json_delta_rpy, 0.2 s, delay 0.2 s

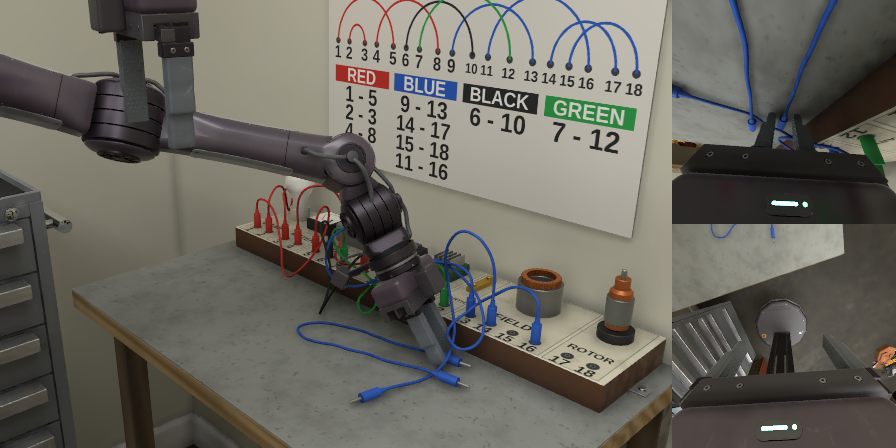R 303 -53 379, 0 0 -100, 0 -100 0, 110. L 682 -7 16, 26 -46 -85, 87 49 0, 24. Base. Camera 105 -675 512, 49 80 -34, 85 -52 0

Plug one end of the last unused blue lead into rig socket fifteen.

{}
